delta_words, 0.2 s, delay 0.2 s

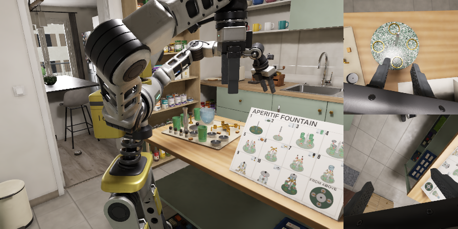R 130 93 541, 0 100 0, 9 0 100, 110. L 467 234 1126, 41 90 17, 38 0 -92, 40. Base. Camera 555, -1 29 96, 100 5 0

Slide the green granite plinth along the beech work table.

R right 0 L right 23 down 47 away 12 tipaway 3 ccw 7 tipright 6 B500500500
